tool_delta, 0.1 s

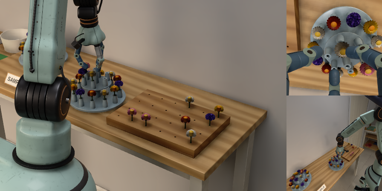R -175 698 1488, 4 100 5, -55 -2 84, 39, tips 0 -28 146, 23 14 146, -24 14 146. Base. Camera 1713, 0 48 88, 100 1 0

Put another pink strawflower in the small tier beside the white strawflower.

R493455497501502503501t500500500i500500500m500500500 B500500500
